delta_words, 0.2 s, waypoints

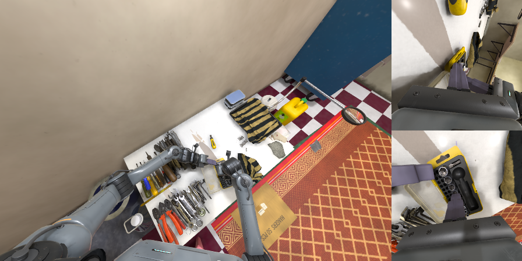R 167 827 89, 0 100 -4, 100 0 5, 0. L 116 846 155, 87 48 -10, 47 -88 -5, 0. Base. Camera 881, 0 91 41, 100 0 0

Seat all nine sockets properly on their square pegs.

R left 2 down 4 away 4 tipaway 0 L left 2 down 8 near 3 tipleft 1 open 1
